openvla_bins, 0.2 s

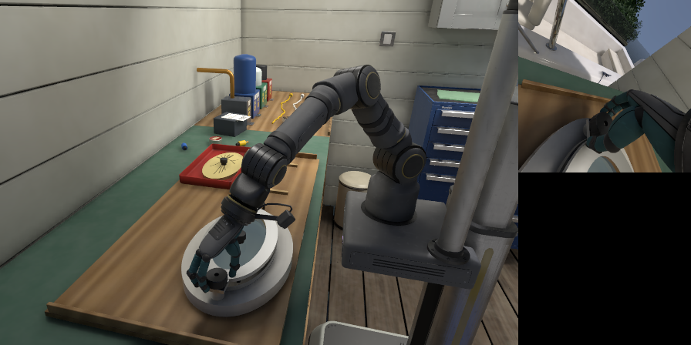R -72 188 615, -1 90 44, -82 25 -52, 43, tips 12 11 104, 18 66 105, 3 67 106. Base. Camera 516, 1 -91 -42

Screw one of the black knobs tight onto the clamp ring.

128 127 128 128 67 100 112 128 132 128 128 125 128 128 124 128 128 128 128
